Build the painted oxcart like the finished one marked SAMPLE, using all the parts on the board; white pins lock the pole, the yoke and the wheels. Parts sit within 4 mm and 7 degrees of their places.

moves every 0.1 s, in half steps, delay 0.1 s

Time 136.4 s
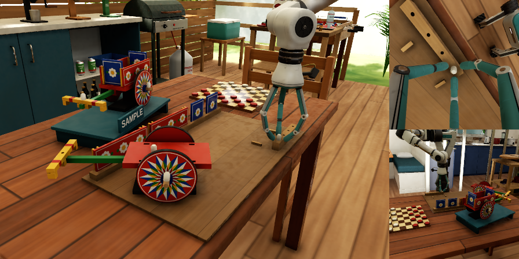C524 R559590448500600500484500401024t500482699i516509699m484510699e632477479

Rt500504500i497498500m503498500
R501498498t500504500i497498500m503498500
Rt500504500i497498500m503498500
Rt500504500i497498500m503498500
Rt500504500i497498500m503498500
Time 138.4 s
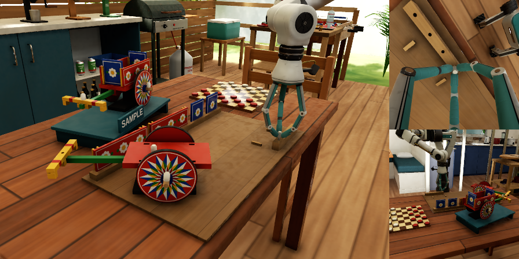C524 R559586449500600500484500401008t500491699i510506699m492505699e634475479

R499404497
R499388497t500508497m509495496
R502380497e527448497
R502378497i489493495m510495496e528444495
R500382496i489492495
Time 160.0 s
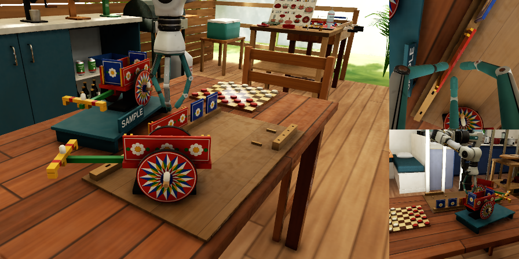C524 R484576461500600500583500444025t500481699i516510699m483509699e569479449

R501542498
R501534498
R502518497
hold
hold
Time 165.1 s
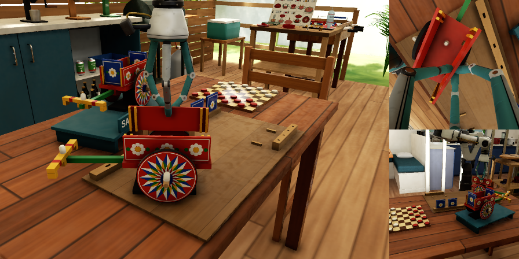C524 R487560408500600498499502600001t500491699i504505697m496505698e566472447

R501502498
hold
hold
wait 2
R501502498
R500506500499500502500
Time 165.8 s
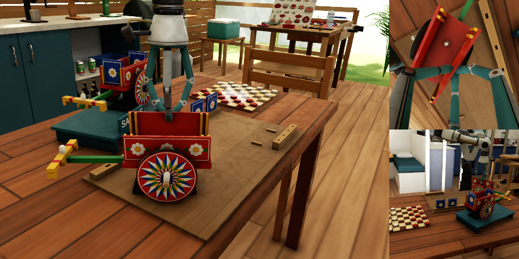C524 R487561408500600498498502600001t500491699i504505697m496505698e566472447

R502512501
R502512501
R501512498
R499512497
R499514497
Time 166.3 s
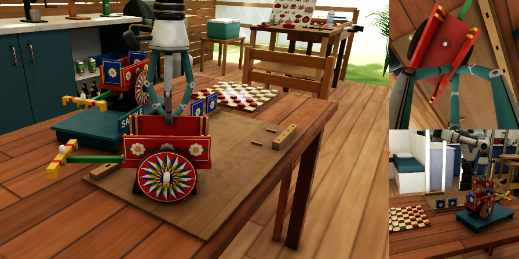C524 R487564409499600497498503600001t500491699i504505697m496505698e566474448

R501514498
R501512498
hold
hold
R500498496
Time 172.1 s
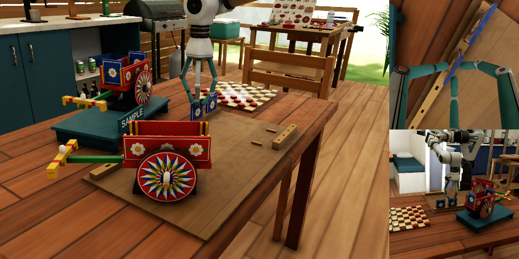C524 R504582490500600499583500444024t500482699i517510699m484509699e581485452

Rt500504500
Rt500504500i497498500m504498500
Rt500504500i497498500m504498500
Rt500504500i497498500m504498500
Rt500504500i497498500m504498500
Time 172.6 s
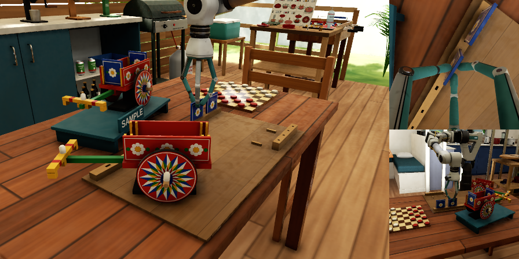C524 R504582489500600499583500444011t500488699i511506699m490506700e581485452

Rt500499500i497498500m504497500
Rt500499500i496498500m499500500
hold
Ri496498501
Ri496497500
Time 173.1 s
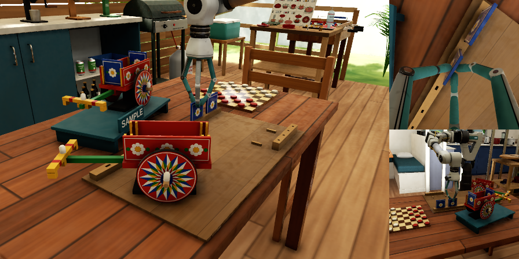C524 R504582489500600499583500444009t500487700i507505700m491506700e581485452

Ri495497500
Rt500504499i495497498m505497498
Rt500511496i489492494m513492494
Rt500516494i482488490m519489491
Rt500516494i482488490m519489491
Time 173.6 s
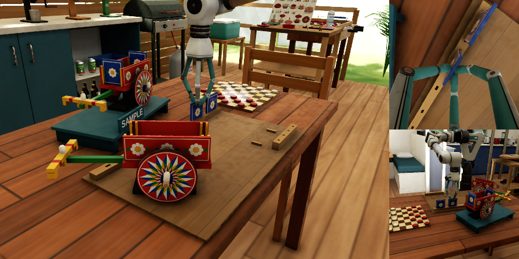C524 R504582490500600499583500444002t500489699i503503699m494504698e581485452

hold
hold
R499484497
R499470495
R495454481
R487444463502496501500
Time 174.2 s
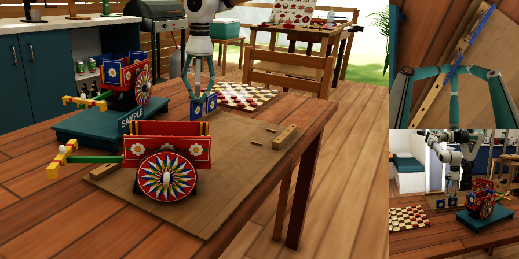C524 R503579489500600499583500444001t500489699i503503699m495503698e582483452

R475436430502488501500
R464432401500480500500
R455428377500470500500e490460497
R451428368500464500500e482458495
R450428363500462500500
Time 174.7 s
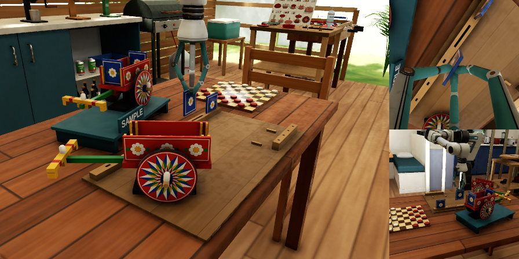C524 R496565470499600500590501457001t500489699i503503699m495503698e582475451

R451430361498460499500
R449430360497460501500
R451430361499458502500
R451430361499458502500
R451428361499460502500e443462479
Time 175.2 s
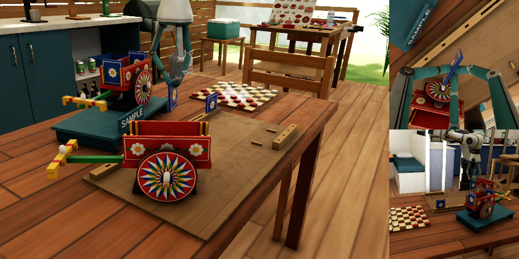C524 R486553445499600500598501482001t500489699i503503699m495503698e576469450

R449430360500468500500
R449432360500476500500
R448442357498484499500
R448456357
R453484369
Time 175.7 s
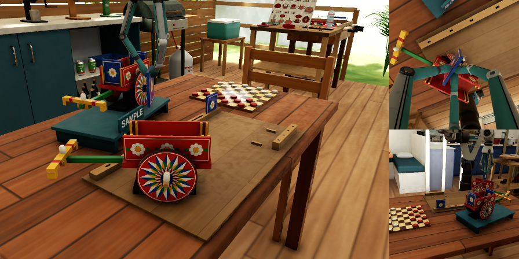C524 R475539413499600500600501502001t500489699i503503699m495503698e559460442

R461512388e434498467
R475532423
R485538457
R494526483
hold
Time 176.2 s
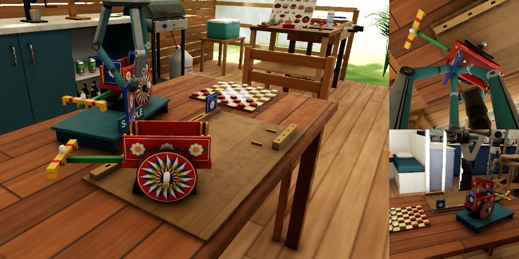C524 R469544398499600499600501502001t500489699i503503699m495503698e549461437

R500502496501500503500
R502500497
hold
hold
R501500498498500499500
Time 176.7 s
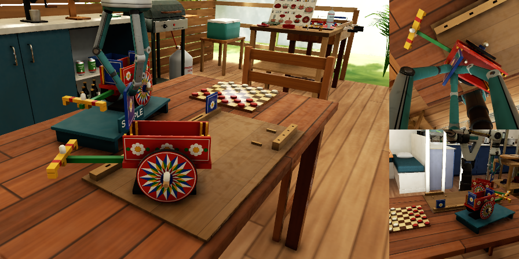C524 R469544398498600499600502502001t500489699i503503699m495503698e550461438

R501504498497500501500
R501510498496500500500
R501512498
R499514497
R499512497
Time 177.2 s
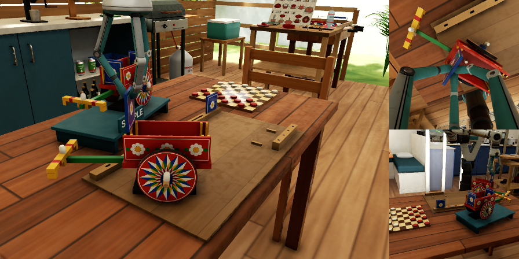C524 R469547398498600497600502502001t500489699i503503699m495503698e550463438

R500512496
R500512496
R500514496
R499514497
R501514498
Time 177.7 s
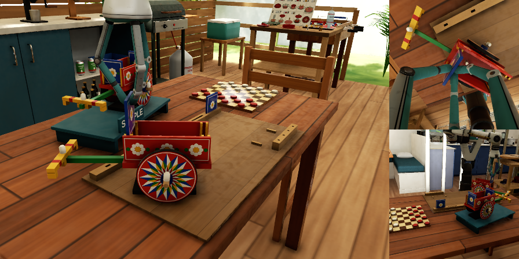C524 R469550398498600497600502502001t500489699i503503699m495503698e549464438

R501512498
R502514497
R502514497
R501514498
R499512497
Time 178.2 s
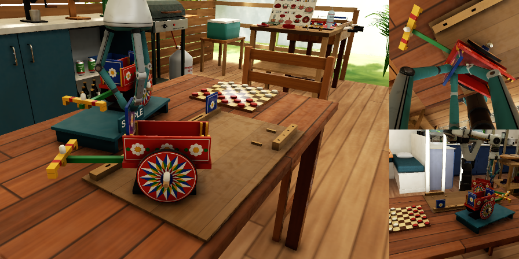C524 R469553398499600497600502502001t500489699i503503699m495503698e549466439

R499512497
R500512496
R500514496
R502514497
R501514498
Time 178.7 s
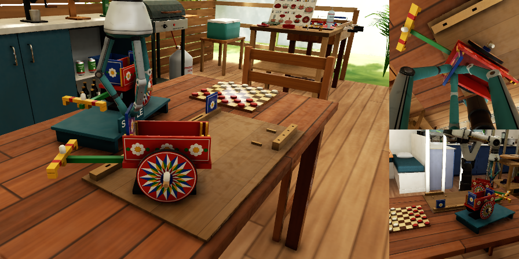C524 R469556398498600497600502502001t500489699i503503699m495503698e549468439

R501512498
R499512497
R499512497
R499514497
R499514497
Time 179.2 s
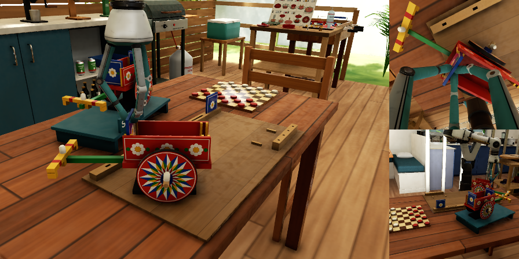C524 R469559398499600497600502502001t500489699i503503699m495503698e548469439

hold
R500504496
hold
hold
hold
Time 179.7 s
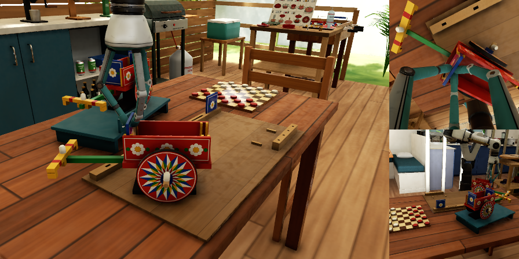C524 R469561398498600497600502502001t500489699i503503699m495503698e548470439

Rt500510496i488492494m512493495
Rt500502499i497498499m503498499
Rt500499500i501500500m499500500
R501498498t500499500i501501500m499501500
Rt500499500i501501500m498501500
Rt500498500i502501500
Rt500494500i508504500m495503500
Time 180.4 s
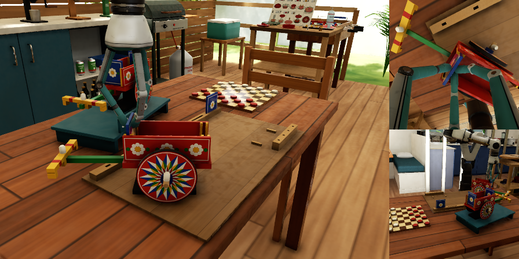C524 R469561398498600497600502502007t500487699i505505699m492505698e548470439

Ri510504500m494503501
Rt500498500
Rm497501500
R499494497i501500500m498501500
R499482497
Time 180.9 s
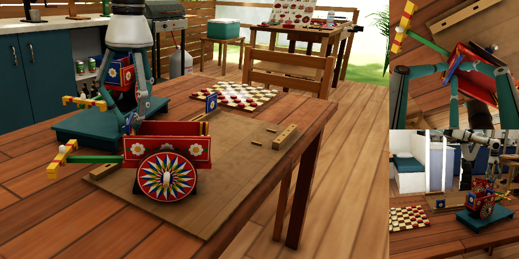C524 R469561398498600497600502502021t500482699i515509699m486508699e548470439

R503466502t500499501i502501500m498501501
R511450518500502500500
R521446544500506500500t500499500e542472519
R537458581500514500500
R549476611501522498500
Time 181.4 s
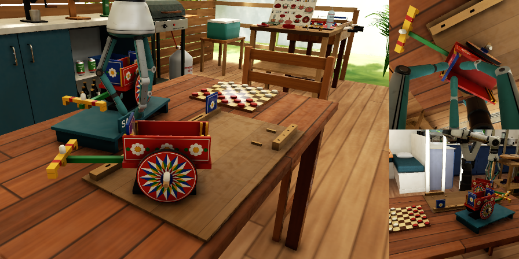C524 R471553402498600497600502501025t500481699i517510699m484509700e554466441

R559494631501528498500
R561504639501532498500
R563512643501536498500
R563516643502536497500
R563518643504538498500e573514521
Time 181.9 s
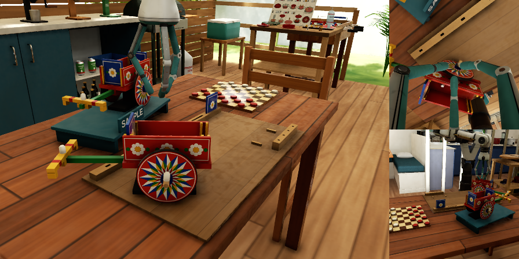C524 R481552427498600497598501482025t500481699i517510699m484509700e569467447

R562520642504536498500e564510516
R562518642504536498500
R562518642503536499500
R562518642503536499500
R564520641503532499500
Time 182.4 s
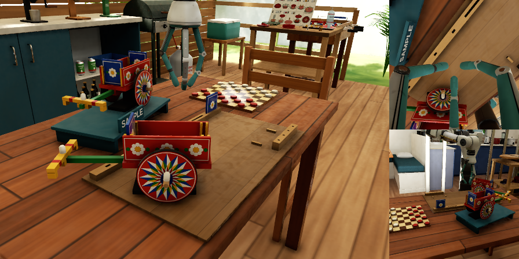C524 R494557457499600499590500457025t500481699i517510699m484509700e583470451

R563520643503524499500
R563522643503514499500
R564526641
R561532634
R557540622
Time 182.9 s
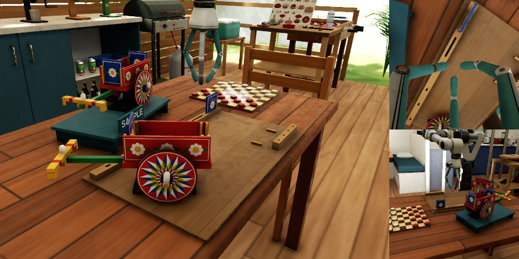C524 R507562487500600499582500443025t500481699i517510699m484509700e589475452

R546542600
R532540569
R519534539
hold
hold
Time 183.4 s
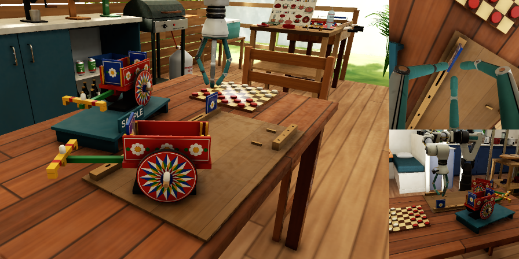C524 R516571508500600499582500443025t500481699i517510699m484509700e585483452

R501500498
hold
hold
R500510496e487504499
R500522496501500498500e486512496
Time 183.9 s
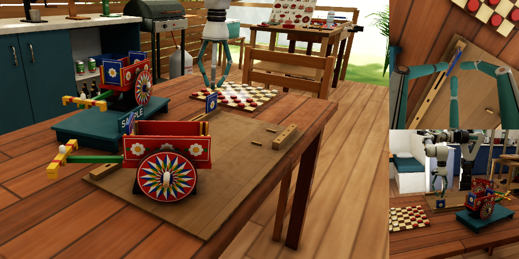C524 R516572508500600500582500443025t500481699i517510699m484509700e585483452

R500534496e483520497
R502544497e483528497
R502540497
R502532497
R500518496
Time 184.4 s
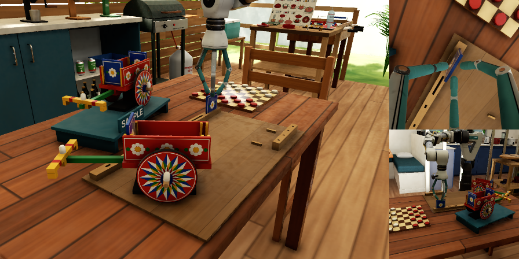C524 R516580508501600500582500443025t500481699i517510699m484509700e583486452

hold
hold
Rt500502500i498499500m503498500
Rt500504500i496497500m505497500
Rt500504500m505497500
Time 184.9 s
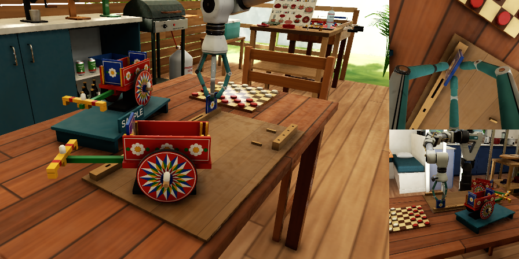C524 R516582508500600500582500443020t500483699i515509699m487508700e583487452

Rt500504500i496498500m505497500
Rt500504500i496498500m505497500
R502496497t500504500i496498500m505497499
Rt500504500i496498500m505497499
Rt500499500i496498500m505497500
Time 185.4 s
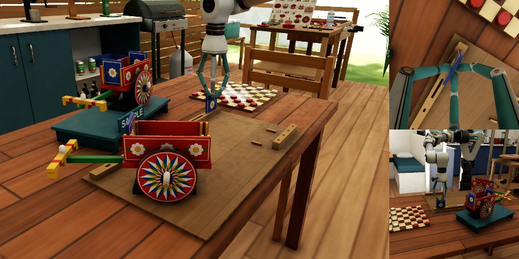C524 R516582508500600500582500443007t500488700i509505699m493505700e583487452

Ri496497500
Ri496497500
Ri495497500
Rt500507498i492496497m509494496
Rt500513495i485492492m517490491
Rt500517494i480488489m523487488
Rt500516494
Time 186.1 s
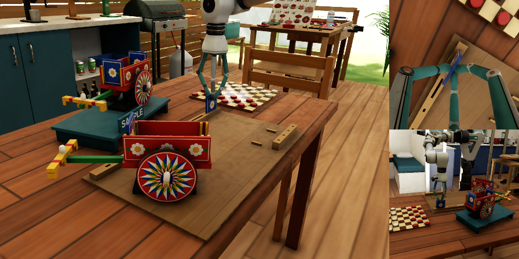C524 R516582508500600500582500443001t500488699i505503699m497502700e583487452

hold
Ri481489490
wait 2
R500484496
R500470493
R499454481500498500500
R499446462500496500500
